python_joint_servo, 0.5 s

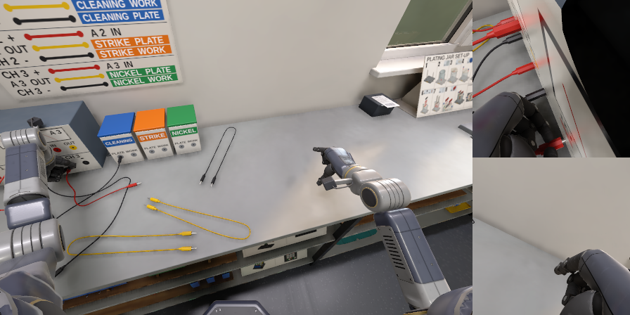R joints 84 36 -79 112 35 -48 12, 534 -276 109, 47 15 -87, 88 0 48, 72, tips 15 -12 123, 16 105 124, 6 44 74, -10 40 66, -21 39 60. L joints 49 63 -24 39 11 -75 81, 577 626 37, 46 -23 -86, 21 -91 36, 0, tips 16 -37 106, 18 -57 109, 6 -45 63, -10 -43 56, -22 -42 51. Torso joints 499. Base. Head 0 46. Camera 111 0 582, 70 0 -72, 0 -100 0
right.servo_j([1.471, 0.628, -1.379, 1.963, 0.612, -0.844, 0.218])
right.gripper.move(0.072)
right.move_thumb(0.015, -0.012, 0.123)
right.move_index(0.016, 0.105, 0.124)
right.move_middle(0.006, 0.044, 0.074)
right.move_ring(-0.010, 0.040, 0.066)
right.move_little(-0.021, 0.039, 0.060)
left.servo_j([0.848, 1.095, -0.414, 0.679, 0.196, -1.314, 1.419])
left.gripper.move(0.000)
left.move_thumb(0.016, -0.037, 0.106)
left.move_index(0.018, -0.057, 0.109)
left.move_middle(0.006, -0.045, 0.063)
left.move_ring(-0.010, -0.043, 0.056)
left.move_little(-0.022, -0.042, 0.051)
torso.move(0.499)
base.move(0.000, 0.000, 0.000)
head.move(-0.001, 0.799)

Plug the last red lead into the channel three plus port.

right.servo_j([1.468, 0.628, -1.378, 1.961, 0.610, -0.843, 0.219])
right.gripper.move(0.071)
right.move_index(0.016, 0.106, 0.124)
right.move_middle(0.006, 0.043, 0.075)
right.move_ring(-0.009, 0.041, 0.067)
left.servo_j([0.830, 1.124, -0.412, 0.627, 0.199, -1.285, 1.420])
left.move_thumb(0.021, -0.058, 0.092)
left.move_index(0.024, -0.035, 0.092)
left.move_middle(0.007, -0.045, 0.063)
head.move(-0.001, 0.801)
